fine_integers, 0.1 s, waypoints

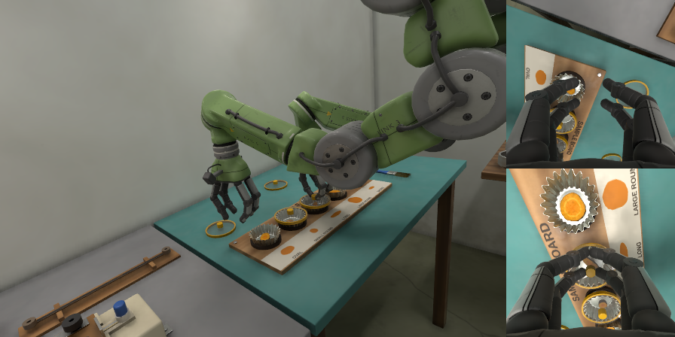R 417 -13 59, -2 -8 -100, -97 22 0, 0, tips 18 -8 144, 18 6 143, -18 14 145, -18 -15 145. L 462 256 100, 0 0 -100, 95 30 0, 34, tips 19 25 146, 18 -25 146, -18 -25 147, -18 25 147. Base. Camera -81 623 413, 74 -60 -30, -66 -74 -15
41663,-1278,5901,19194,-24062,739,0,1845,-822,14364,1842,583,14265,-1842,1396,14531,-1842,-1452,14520,46182,25615,9965,18555,25333,59,3410,1854,2500,14648,1842,-2509,14647,-1842,-2507,14685,-1842,2478,14684,0,0,0

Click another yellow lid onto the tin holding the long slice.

41664,-1229,6716,19218,-23930,881,24,1845,-672,14279,1842,427,14207,-1842,274,14145,-1842,-265,14140,46171,25607,10018,18559,25339,78,3365,1854,2509,14646,1842,-2469,14638,-1842,-2517,14679,-1842,2488,14679,100,-35,-3
